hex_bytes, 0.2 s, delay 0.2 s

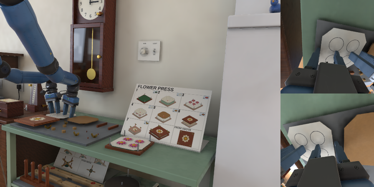R -439 325 1412, -19 98 10, 86 21 -47, 47. L -543 324 1469, 18 98 -10, 86 -21 -47, 47. Base. Camera 1105, 1 12 99, 100 -5 0

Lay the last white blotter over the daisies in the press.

7CA7CF7388008008008157C0831742800800800814800800800
